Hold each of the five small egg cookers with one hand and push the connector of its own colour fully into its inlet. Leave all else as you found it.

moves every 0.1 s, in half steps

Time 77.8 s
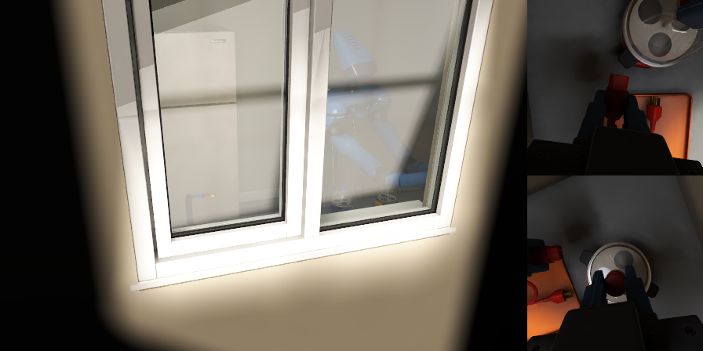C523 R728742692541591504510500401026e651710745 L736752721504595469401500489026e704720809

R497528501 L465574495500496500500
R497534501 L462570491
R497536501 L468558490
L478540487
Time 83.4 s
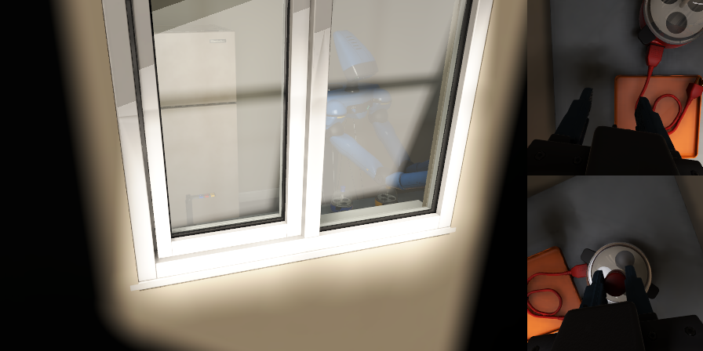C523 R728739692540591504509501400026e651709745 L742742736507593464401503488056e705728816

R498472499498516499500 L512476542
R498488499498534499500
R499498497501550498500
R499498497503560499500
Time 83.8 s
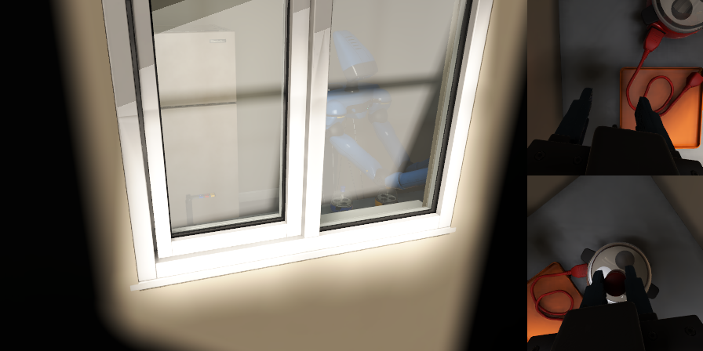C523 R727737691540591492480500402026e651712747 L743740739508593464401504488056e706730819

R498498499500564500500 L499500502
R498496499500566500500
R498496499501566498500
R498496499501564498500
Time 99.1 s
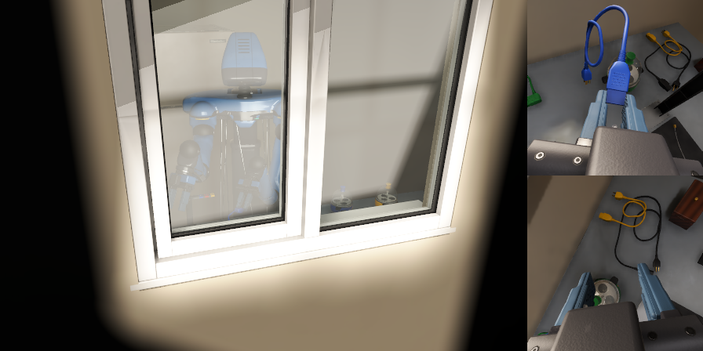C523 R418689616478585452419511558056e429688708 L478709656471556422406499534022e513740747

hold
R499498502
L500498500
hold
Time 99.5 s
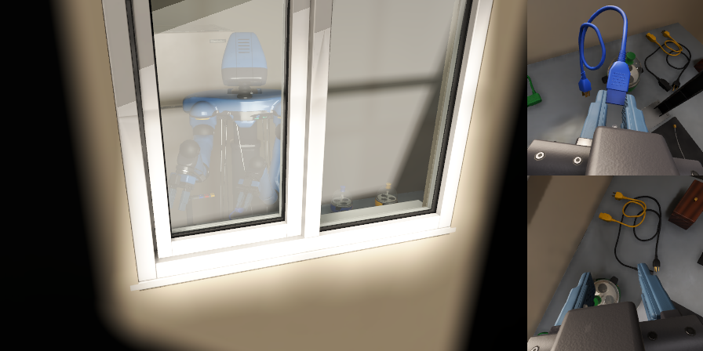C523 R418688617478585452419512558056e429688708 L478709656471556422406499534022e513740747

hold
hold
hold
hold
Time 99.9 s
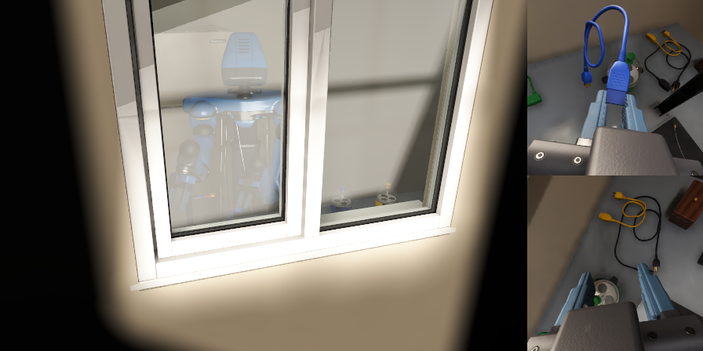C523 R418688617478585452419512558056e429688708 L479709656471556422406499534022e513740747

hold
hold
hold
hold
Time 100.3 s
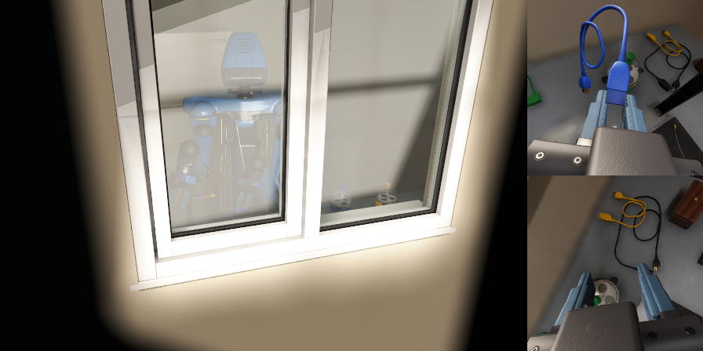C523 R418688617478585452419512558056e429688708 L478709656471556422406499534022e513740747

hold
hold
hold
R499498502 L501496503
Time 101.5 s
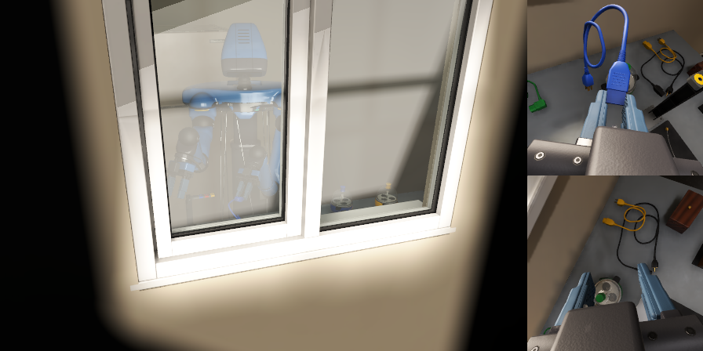C523 R418675617478585452419512558056e429674708 L479695657471555422406499534022e512727746

R500458500e500458500 L499456502e500460500
R502460501e500460500 L499460502e501462503
R502458501e500460500 L500460500e501460503
R499456502e500458500 L502456501e500458500
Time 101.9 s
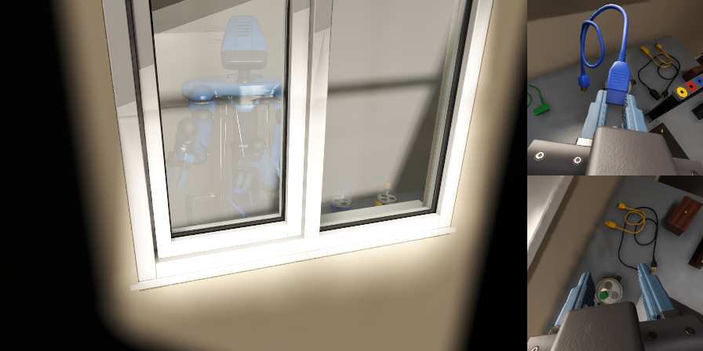C523 R418665617478585452419512558056e429665708 L478686657471556422406499534022e512718746

R499456502e500458500 L502456501e500458500
R500456500e500458500 L500454500e500458500
R502458501e500458500 L499458502e499460502
R502458501e500460500 L499458502e500460500
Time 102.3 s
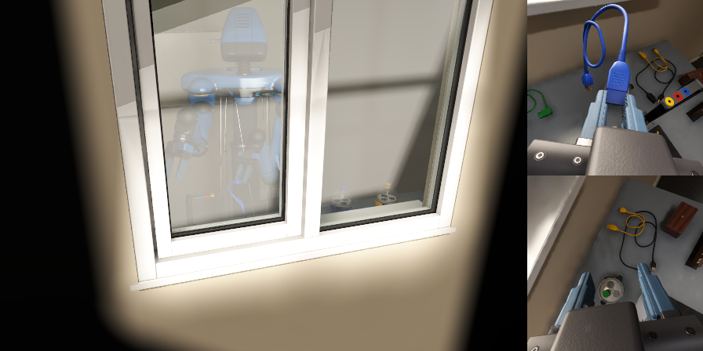C523 R418656617478585452419512558056e429656708 L478676657471556422406499534022e512708746

R500460500e500460500 L500460500e500462500
R499460502e500462500 L502460501e500462500
R499462502e500464500 L502462501e501462503
R500460500e500460500 L499458502e501460503
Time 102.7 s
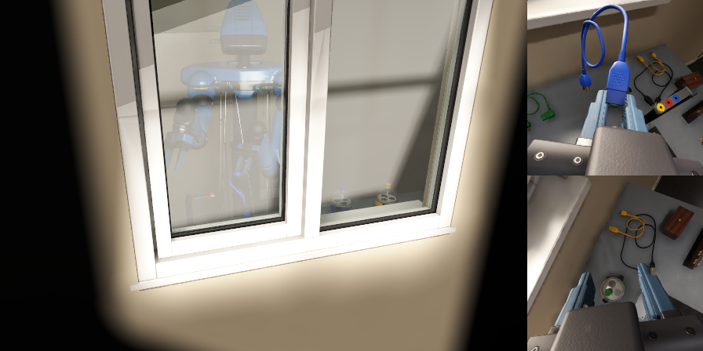C523 R418647617478585452419511558056e429647708 L479667657471556422406499534022e512700746

R500456500e500458500 L499456502e500458500
R501456503e500458500 L500456500e500460500
R501458503e500460500 L502458501e500460500
R500460500e500460500 L502458501e500460500
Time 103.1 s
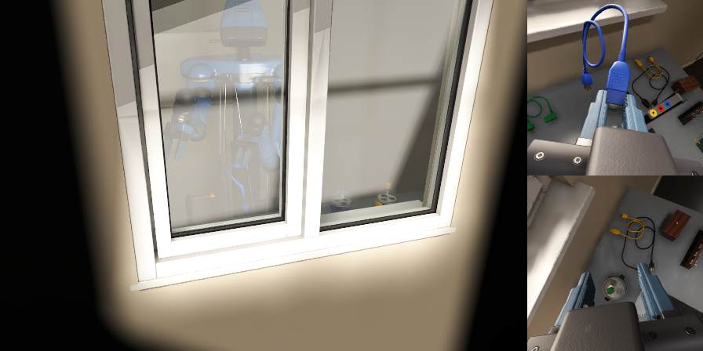C523 R418638617478585452419512558056e429638708 L478658657471556422406499534022e512690746

R500460500e500460500 L500460500e501462503
R500460500e500460500 L500460500e501460503
R501458503e500458500 L499458502e499460502
R501458503e500460500 L499458502e500460500
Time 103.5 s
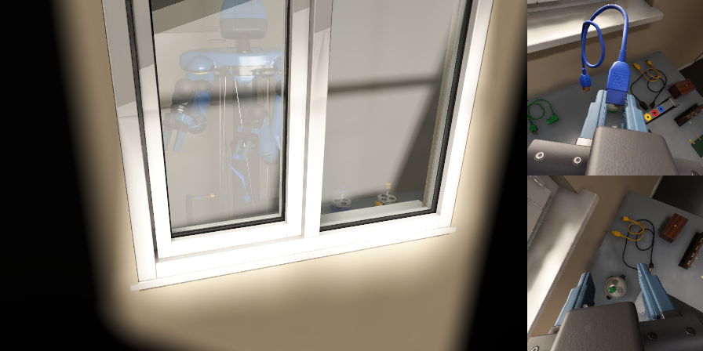C523 R418629617478585452419511558056e429629708 L478649656471556422406499534022e512681746

R499458502e500460500 L499458502e500460500
R500460500e500460500 L502460501e501462503
R500466500e500466500 L502466501e501464506
R502474501e501472503 L500472500e503470509
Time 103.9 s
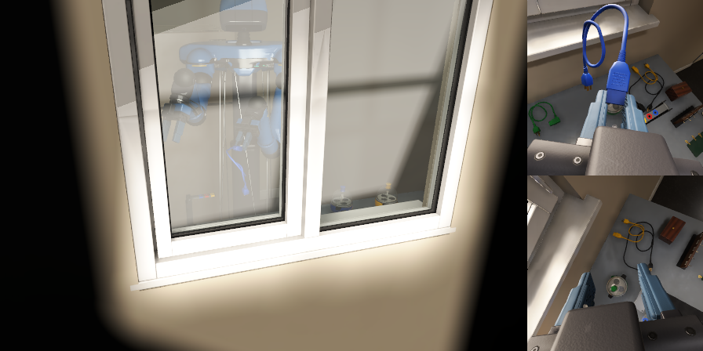C523 R418621617478585452419511558056e429620708 L479641657471556422406499534022e512673746

R502482501 L499482502e501480506
L499492502e501492503
R499498502
hold
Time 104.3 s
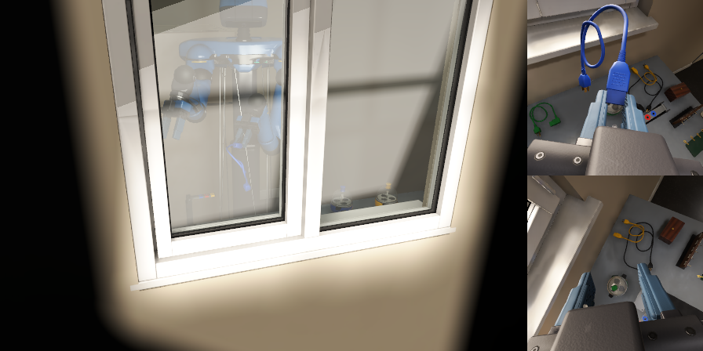C523 R418618617478585452419512558056e429618708 L478639657471556422406499534022e513670747

hold
L502496501
hold
B500501500
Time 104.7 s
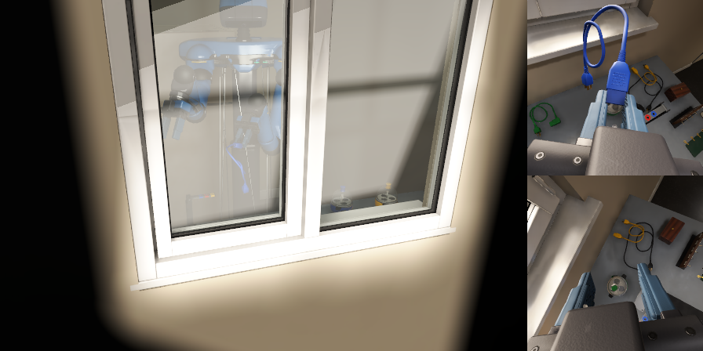C523 R418618617478585452419511558056e429618708 L478639657471556422406499534022e513670747

B499507504
B498518510
B497531516
B495541522
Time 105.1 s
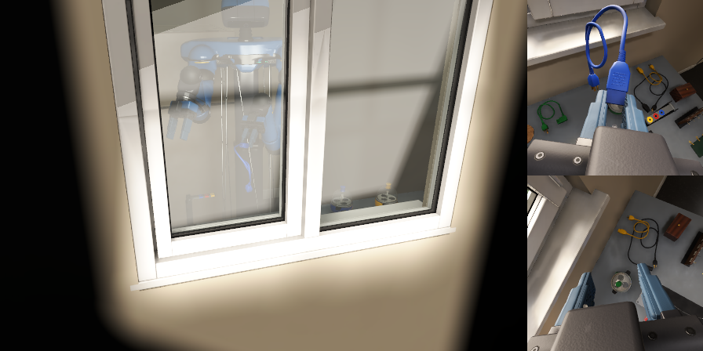C523 R428619616480585451418512555056e439618708 L488639657474556421405500531022e522670749

B494548526
B494553528
B493554529
L496498502498500499500 B493551528
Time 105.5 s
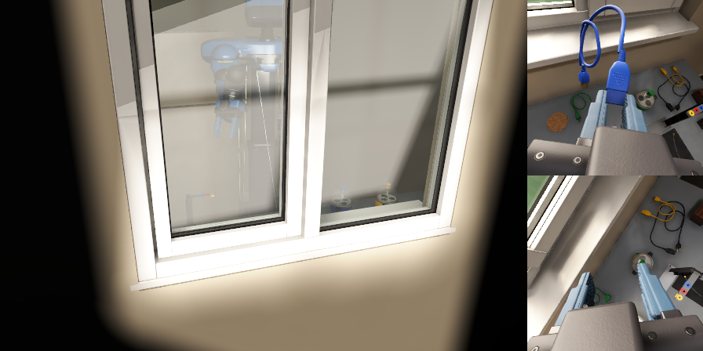C523 R472618617483585450413511548056e471618708 L528639663480555419403499523022e551670757

B494544525
B496537520
B497527515
B498515508
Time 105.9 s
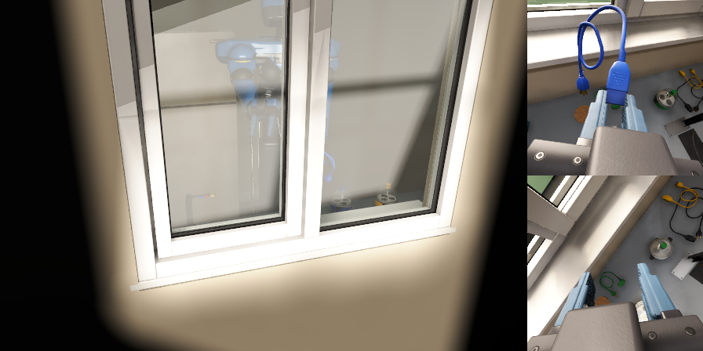C523 R502618620486585449410511543056e495618711 L554638669485555418401499517022e571670764

R491502496 B500507504
B501512507
B502525513
B503538519
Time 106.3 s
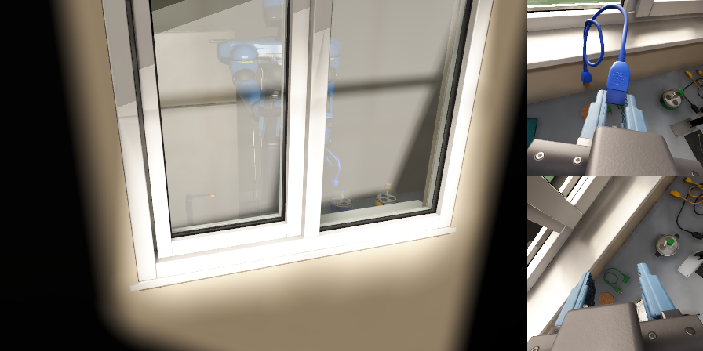C523 R509619619489585449409512540056e504618711 L560639670488556418401501514022e579670767

B503548525
B503555530
B503558531
B503556529
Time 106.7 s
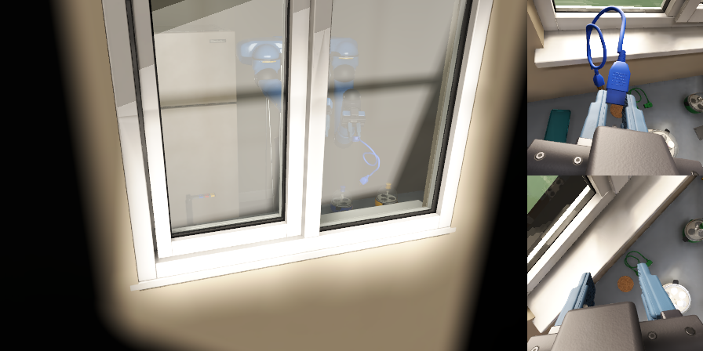C523 R555618623492585447406511532056e538618714 L602639679494555417400499506022e607670775

B503549526
B503540521
B502529515
B501515509
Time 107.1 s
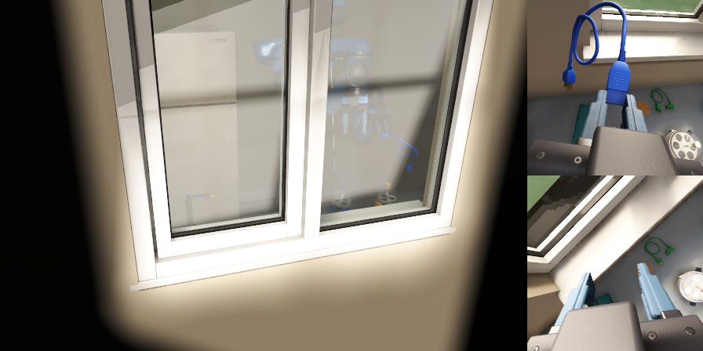C523 R586618629495585447404511526056e563618718 L629639687500555417400499500022e629670784

hold
hold
hold
hold
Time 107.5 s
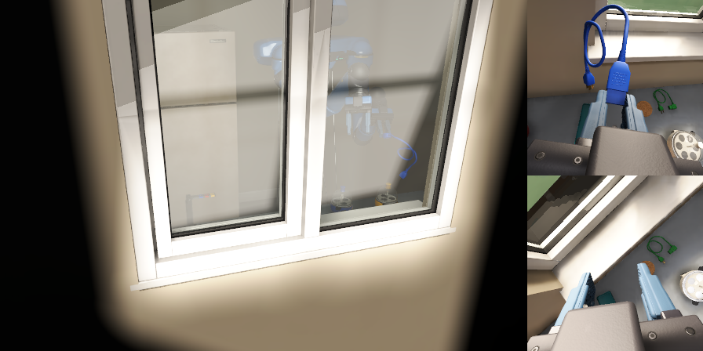C523 R587618628496585447404512525056e565618718 L629639687501555417400500499022e630670784

hold
hold
hold
hold
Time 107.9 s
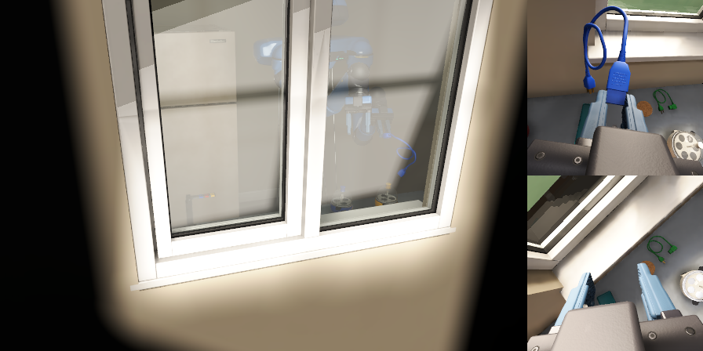C523 R588618629496585447404511525056e565618718 L630639688501555417400499499022e630670784

hold
hold
hold
hold
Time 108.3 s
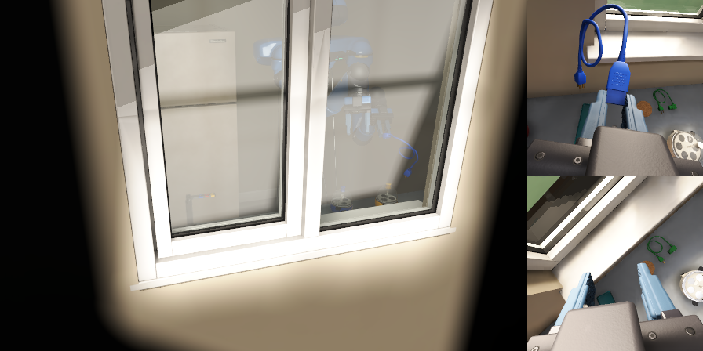C523 R587618629496585447404512525056e565618718 L630639687501555417400500499022e630670784

hold
R498532503504482501500
R491570503512464501500
R481600504513450499500
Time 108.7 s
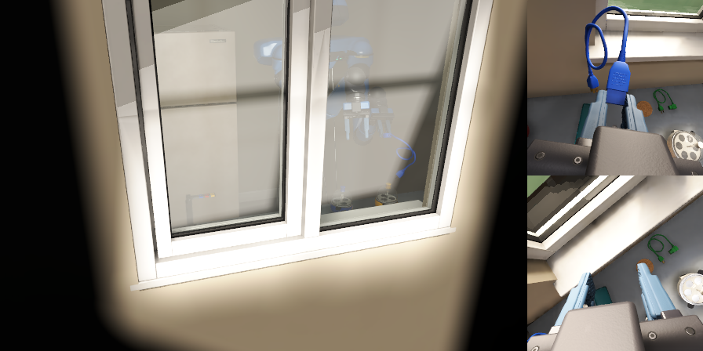C523 R587626629503587451401510513056e562623718 L630639688501555417400499499022e630670784

R476612510512440496500
R476614520510436492500
R478606528507436490500 L494498501501500503500
R479598537500438486500 L482502502508504513500
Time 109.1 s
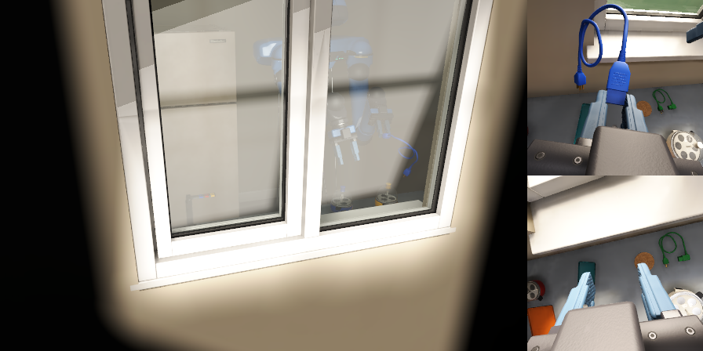C523 R581651633527589464407515467056e550639721 L629639687500556417400499499022e630670784

R479588544495438482500 L460506501516508526500
R477580550490440479500 L440512499525512537500
R478572553485444475500 L423520498534514543500
R476562556481448472500 L415534492538514543500
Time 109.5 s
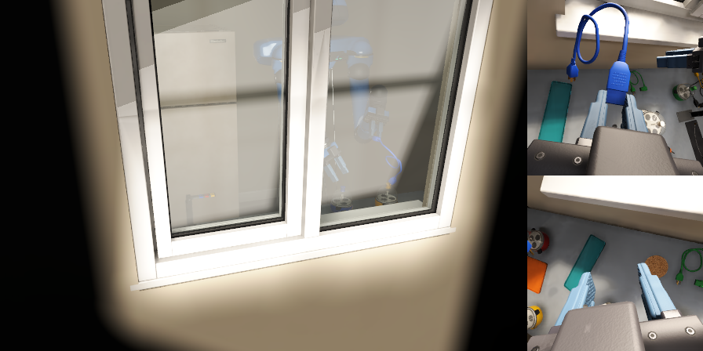C523 R577669643554581477434524429056e538655729 L617642687478567429404473504022e630665778

R475552561476450468500 L410546489539514542500
R474540565470454467500 L411548494541512543500
R475530568463458465500 L414544501544508542500
R474518572457464463500 L418538509545506541500
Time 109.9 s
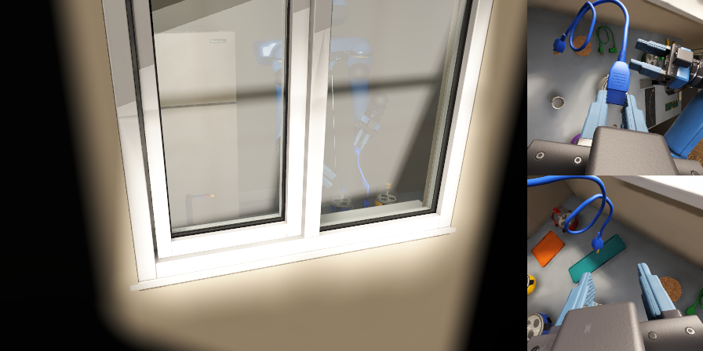C523 R571678657579559485469517406056e528669742 L598652685450574455418443497022e629659773

R472508575452470460500 L420534513546506539500
R468498575448476459500 L424526518550504537500
R462488576445484457500 L429520521551504535500
R458480575442492457500 L432512524551502535500
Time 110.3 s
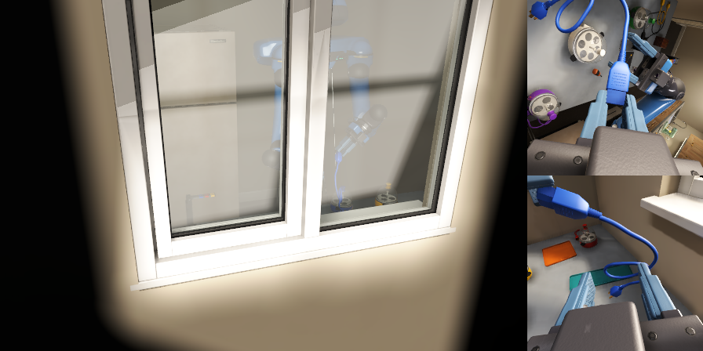C523 R563678674595525484487485402056e523680760 L581659688428568484436427475022e627654769

R456474574438500459500 L438506525552500534500
R454466573439508462500 L445500527554500530500
R453464572440512463500 L450494526554502530500
R457466562448516469500 L458492522548502526500
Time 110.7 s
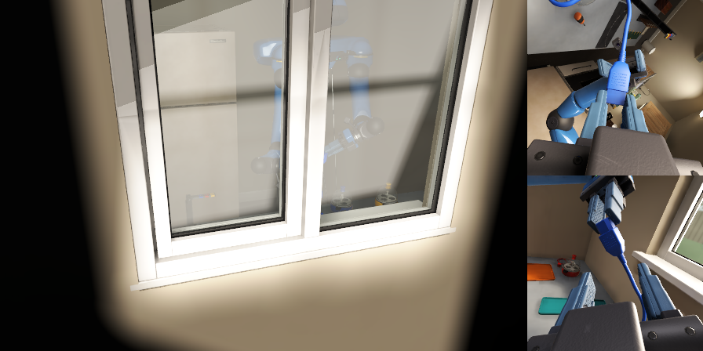C523 R553672690596487476473447419056e523687779 L568659694414549510454430445022e625649765

R464472548459516474500 L469490517538500519500
R479484527476510486500 L483494510522500510500
hold
R500500500
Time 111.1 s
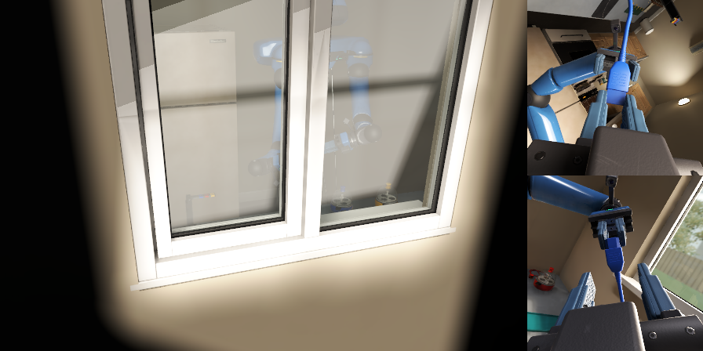C523 R547668696591471472460437434056e525688786 L563658696410539518460438433022e623647764

hold
hold
hold
R502498501 L502498501
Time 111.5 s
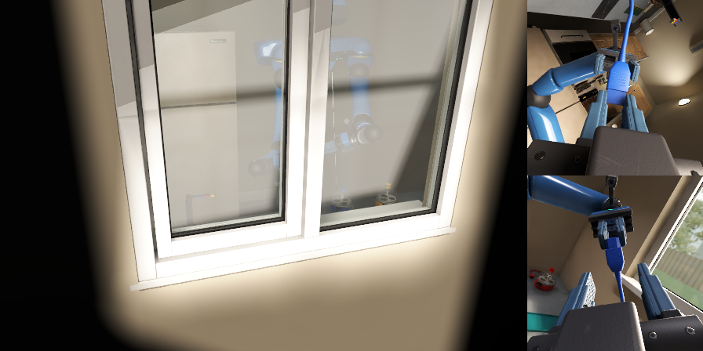C523 R548668696592471473460437433056e525688786 L563658696410539518460438433022e624647764

R504500501 L503500502
hold
hold
L500498500
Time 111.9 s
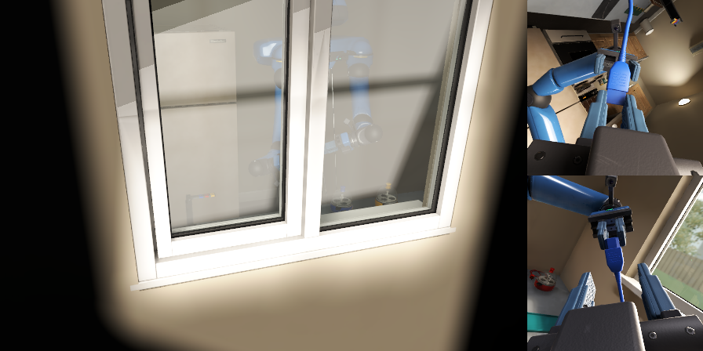C523 R548668696592471473460437433056e525688786 L564658696410539518460438433022e624648764

hold
hold
hold
hold
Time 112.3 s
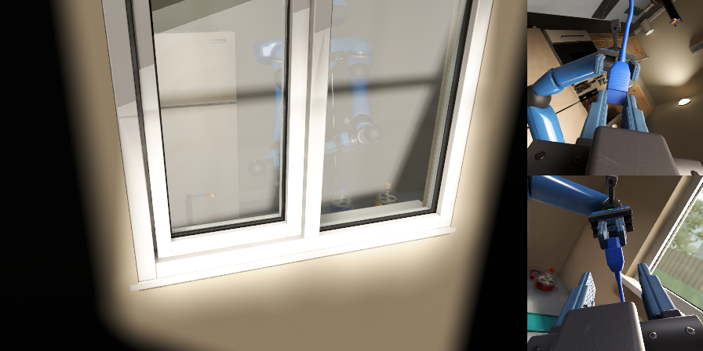C523 R548668696592471473460437433056e525688786 L564658696410539518460438433022e624648764

hold
hold
hold
hold
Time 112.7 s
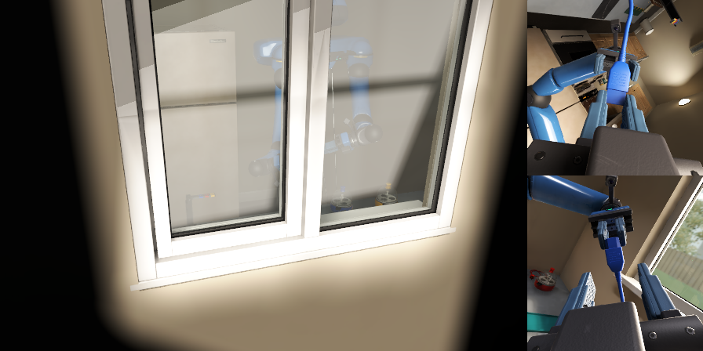C523 R548668696592471473460437433056e525688786 L564658696410539518460438433022e624648764

hold
hold
hold
hold
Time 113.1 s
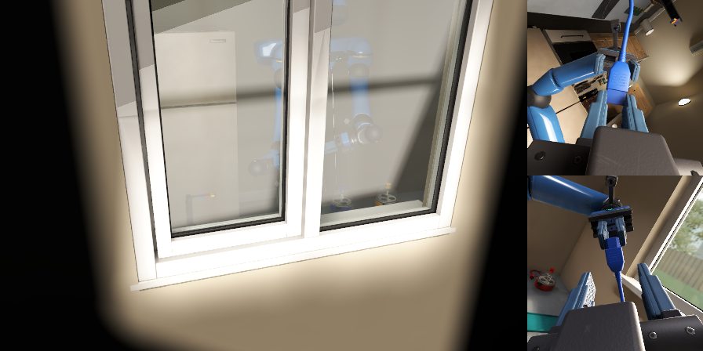C523 R548668696592471473460437433056e525688786 L564658696410539518460438433022e624648764

hold
hold
hold
hold
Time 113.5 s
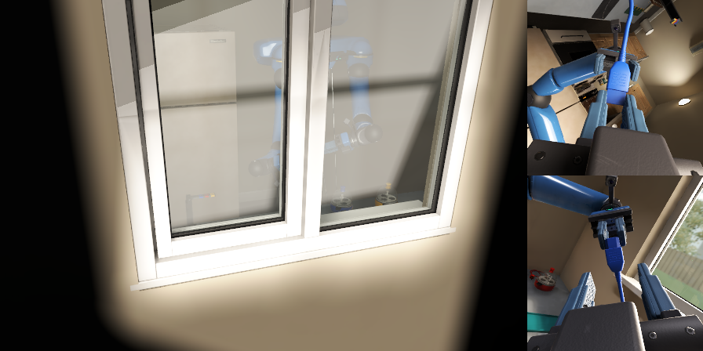C523 R548668696592471473460437433056e525688786 L564658696410539518460438433022e624648764

hold
hold
hold
hold
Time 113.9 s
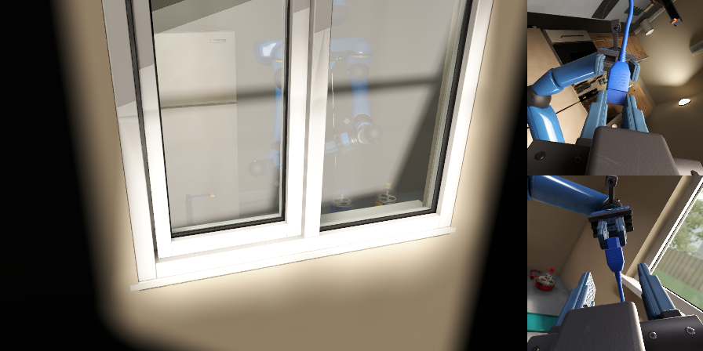C523 R548668696592471473460437433056e525688786 L564658696410539518460438433022e624648764

hold
hold
hold
hold
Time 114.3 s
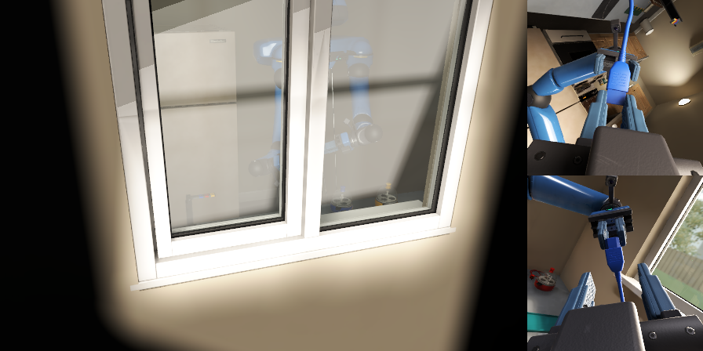C523 R548668696592471473460437433056e525688786 L564658696410539518460438433022e624648764

hold
hold
R526490491502502501493
R550482484502502504489
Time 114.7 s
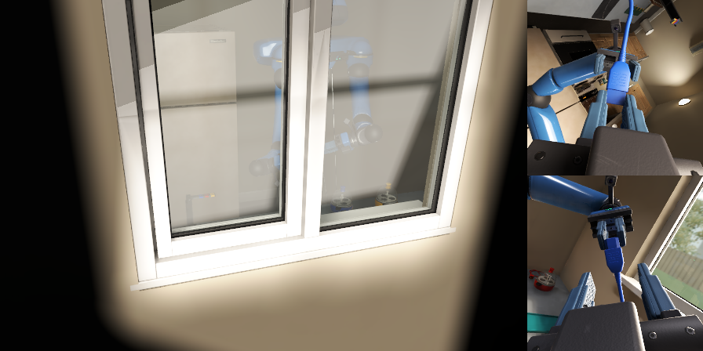C523 R550667695592471472460437433056e525688786 L564658696410539518460438433022e624648764

R552482485
R542486488
R530492492
R516494494
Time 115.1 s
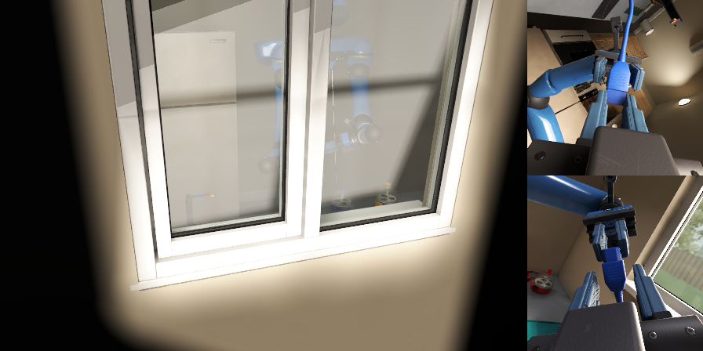C523 R560664693592473472461437433045e527688786 L564658696410539518460437433022e624648764

R507496497
hold
hold
R499500502500500500460
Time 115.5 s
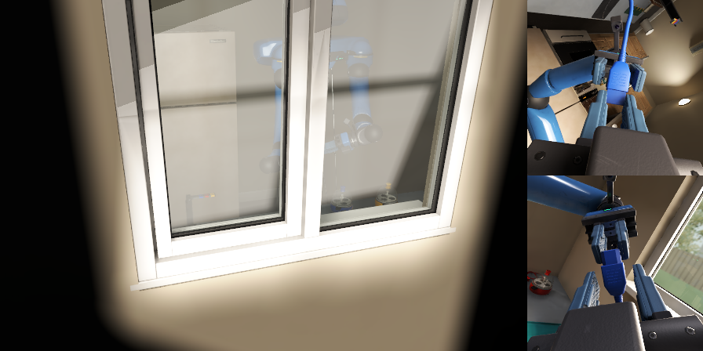C523 R561664692592472472461437433045e527688786 L564658696410539518460438433022e624648764

R501500503500500500460
R502500501500500500460
hold
R500498500500500500463
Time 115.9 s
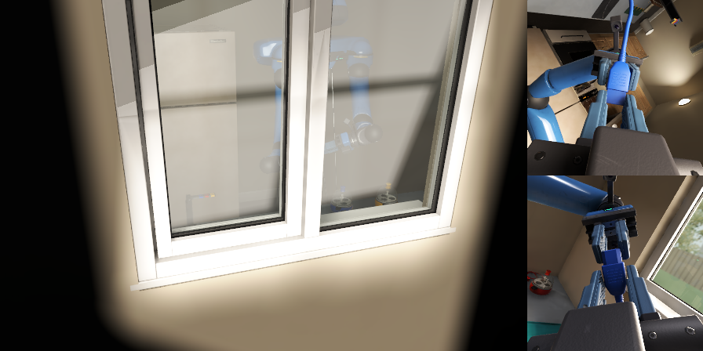C523 R561664692592472472461437433027e527688786 L564658696410539518460438433022e624648764

hold
hold
R499500502
hold
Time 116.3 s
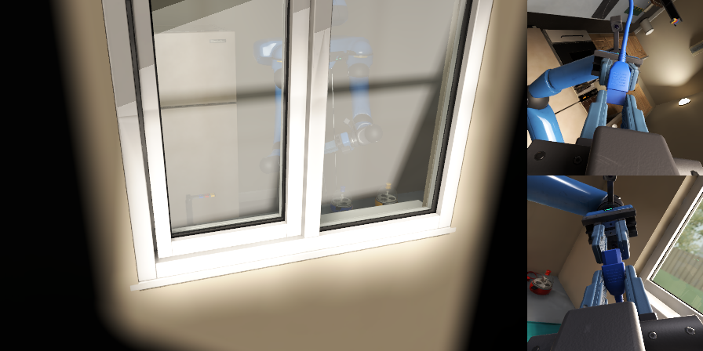C523 R561664692592473472461437433026e527688786 L564658696410539518460437433022e624648764

hold
hold
hold
L500498500500500500525
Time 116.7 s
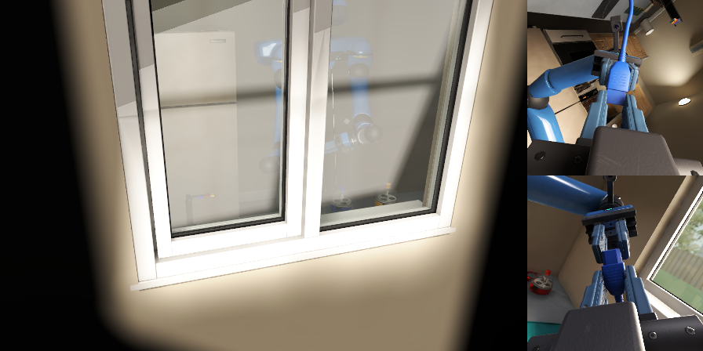C523 R561664692592473472461437433026e527688786 L564658696410539518460438433022e624648764

hold
hold
hold
hold
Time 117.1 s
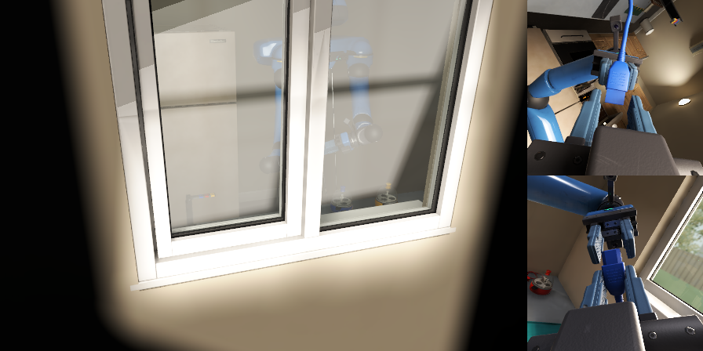C523 R561664692592473472461437433026e527688786 L564658696410539518460438433043e624647764

R500498500 L502500501
hold
L513494499
L531486494
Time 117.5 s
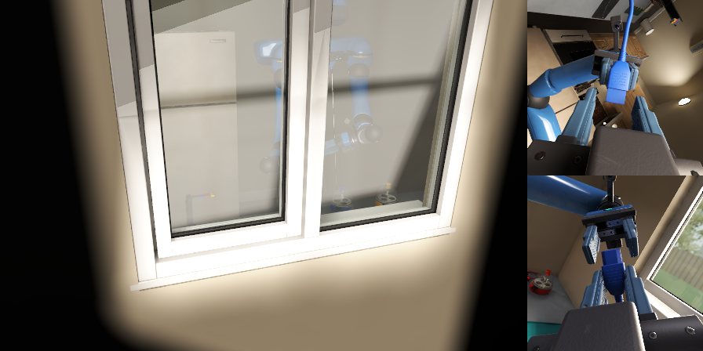C523 R561664692592473472461437433026e527688786 L565658696410539518460438433047e624647764

L551478489
L568472486500500500509
L558496497491502499500
L531540512477506494500
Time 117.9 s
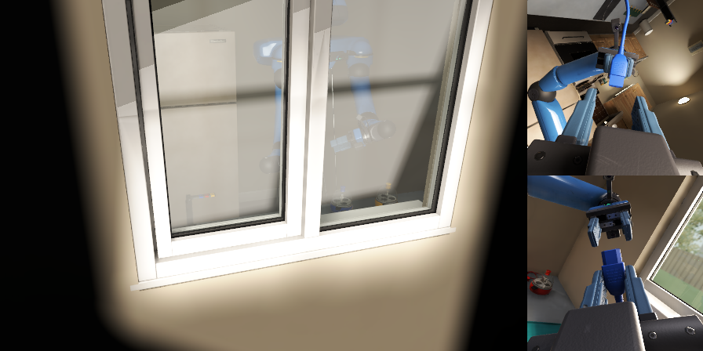C523 R561664692592473472461437433026e527688786 L577654694410540517459436435052e630645762

L511582530464512492500
L510602541455518491500
R519500508498494506500 L515610549450522487500
R548502519496486517500 L518610554450524485500
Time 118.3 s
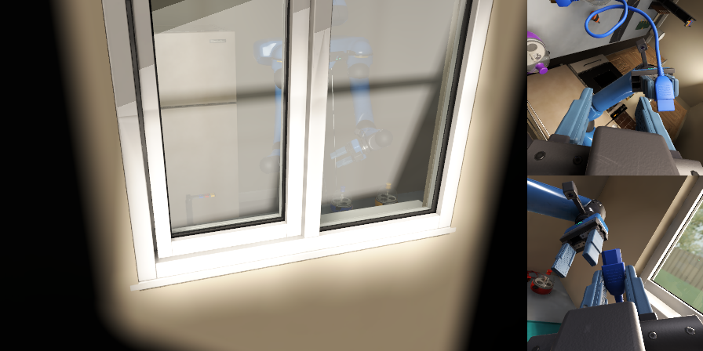C523 R562664693593474473463436433026e527688785 L580675702415552513447423464056e630659773

R577504529492476526500 L524608560450526485500
R593508538490468532500 L526602564450528485500
R596512545488466538500 L529598571451532483500
R591514551487466540500 L530592577452534481500
